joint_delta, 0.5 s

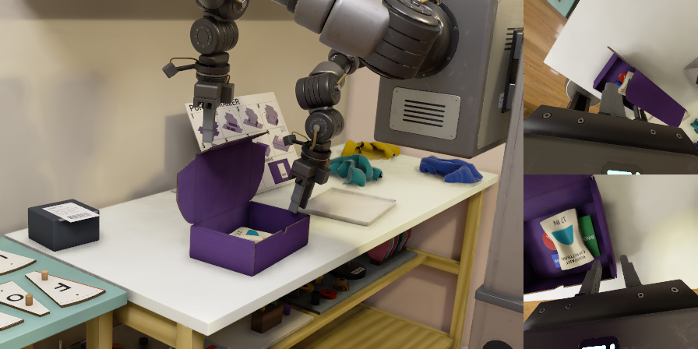R joints 83 13 -116 113 -67 -31 4, 443 -108 895, 24 2 -97, 7 -100 0, 34. L joints 114 24 -119 112 -60 9 25, 508 162 1088, 8 -7 -99, 47 -88 10, 0. Torso joints 844. Camera -382 1250 1390, 55 -80 -26, -81 -58 6

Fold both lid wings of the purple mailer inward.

R593634558468513712334466 L442534433379542535113501
